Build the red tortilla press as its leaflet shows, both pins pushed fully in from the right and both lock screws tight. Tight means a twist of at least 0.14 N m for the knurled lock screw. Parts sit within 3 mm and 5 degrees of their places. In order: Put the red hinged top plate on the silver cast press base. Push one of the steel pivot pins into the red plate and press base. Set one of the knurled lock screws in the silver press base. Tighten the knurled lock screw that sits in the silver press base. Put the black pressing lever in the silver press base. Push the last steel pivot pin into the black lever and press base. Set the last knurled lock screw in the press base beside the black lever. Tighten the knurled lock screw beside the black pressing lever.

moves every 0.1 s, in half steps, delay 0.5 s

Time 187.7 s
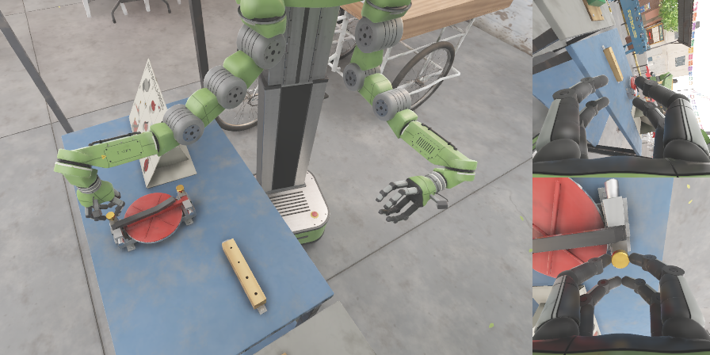C552 R388716382496600507409499459023t518480646i518519646m482507642r482493642e448663428 L599689374413528460462410521036t518526647i518474647m482474647r482526647e619668468

hold
R502498504r500498500
Rm500501500
Rm500501500r500499500
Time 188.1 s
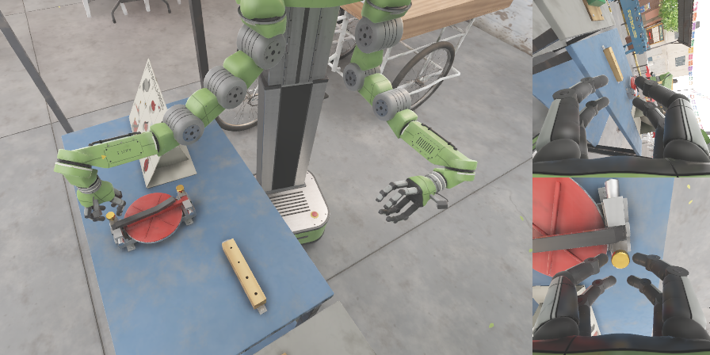C552 R388716382496600507409499458034t518474646i518524646m482518645r482482645e448663428 L599688374413528460462410521036t518526647i518474647m482474647r482526647e619668468

R498498500500474500500
R493498495500426500500
R491496491500394500500
R493496489500384498500
R494496487498384500500
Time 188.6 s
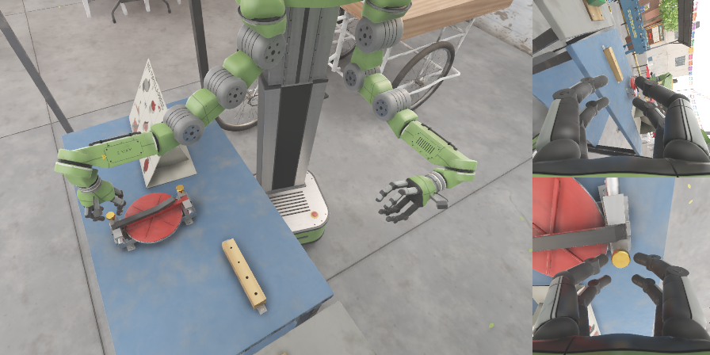C552 R388717383496600507409500458035t518475646i518525647m482524647r482476646e448664429 L599688374413528460462410521036t518526647i518474647m482474647r482526647e619668468

R498496486498384500500
R504496485500384500500
R508496485500382500500
R511498487500382500500
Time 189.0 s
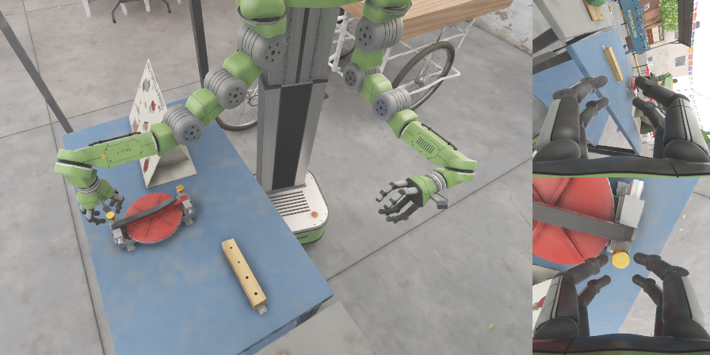C552 R386717381494600505438500421035t518475646i518525647m482525647r482475646e448663429 L599688374413528460462410521036t518526647i518474647m482474647r482526647e619668468

R513498490500384500500
R515496494498384500500
R518498498498384500500
R518498500500382500500
